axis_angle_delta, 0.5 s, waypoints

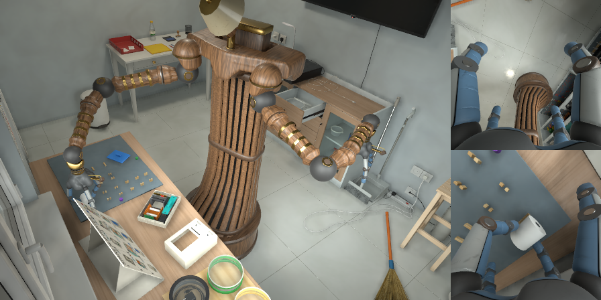R 781 -328 56, 0 0 -100, 96 -28 0, 49, tips 0 -34 179, 129 0 170, 0 34 179, -129 0 170. L -152 714 211, 0 -1 -100, 66 75 0, 195, tips 0 110 179, 110 0 179, 0 -110 179, -110 0 179. Base. Camera 1322 837 1279, -66 -42 -62, -58 82 6

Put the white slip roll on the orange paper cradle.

right position: 0.0 0.0 1.4; rotation: 0.84 0.51 0.18 0.1; gripper: 3.3; thumb: 0.0 0.8 -0.4; index: -0.9 0.0 0.5; middle: 0.0 -1.2 -0.5; ring: 1.2 0.0 0.7
left position: 0.0 0.0 0.0; rotation: 0.73 0.68 -0.02 0.1
base: 0.0 0.0 0.0
